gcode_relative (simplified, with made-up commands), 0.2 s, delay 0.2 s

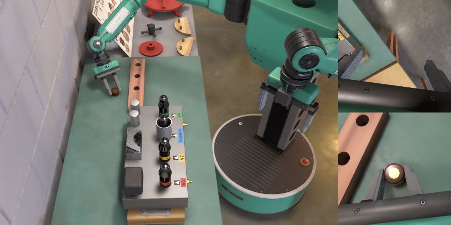R 553 -523 19, 18 62 -76, 96 -29 0, 34. L 590 219 423, 0 0 -100, 0 100 0, 110. Base. Camera 1235 416 1094, -51 -46 -73, -67 74 -1

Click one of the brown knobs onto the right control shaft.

T1 G91 G1 X-0.7 Y2.4 Z18.2 A-0.5 B-0.1 C0.3 S23.5
